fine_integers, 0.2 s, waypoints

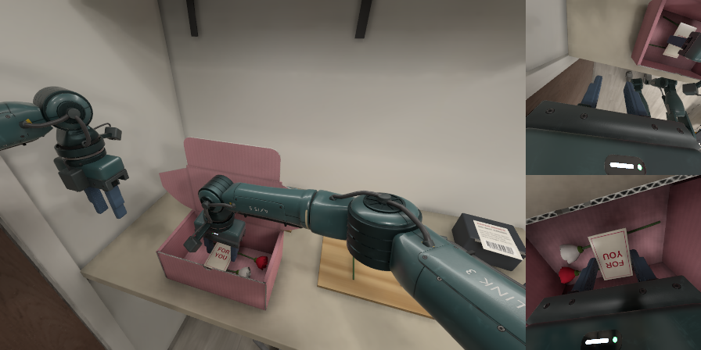R 512 117 52, 10 7 -99, 28 95 10, 57. L 474 326 228, -1 0 -100, -28 -96 0, 40. Base. Camera 118 2 546, 84 2 -54, 2 -100 0
51227,11749,5208,4407,30225,1294,5746,47431,32594,22847,31079,-4434,-138,3971,0,0,0

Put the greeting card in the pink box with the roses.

51318,11760,3507,4254,30221,1243,6846,47423,32590,22830,31114,-4418,-84,3971,-39,-33,1
